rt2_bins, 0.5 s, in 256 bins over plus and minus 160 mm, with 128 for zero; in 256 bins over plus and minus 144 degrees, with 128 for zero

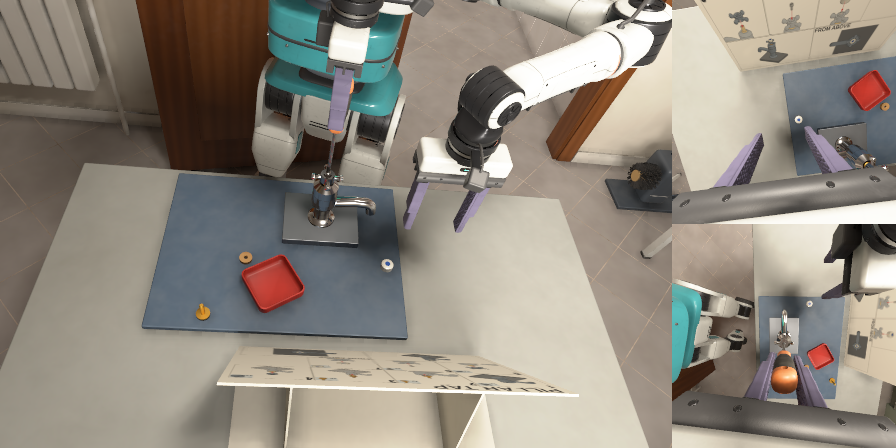R 409 99 298, 0 0 -100, 99 16 0, 32. L 463 299 181, 0 0 -100, 29 -96 0, 76. Base. Camera 1007 203 811, -60 -7 -79, -28 95 12

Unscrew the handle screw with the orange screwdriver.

0 128 128 124 128 128 167 254 128 128 128 128 128 128 104 128 128 128
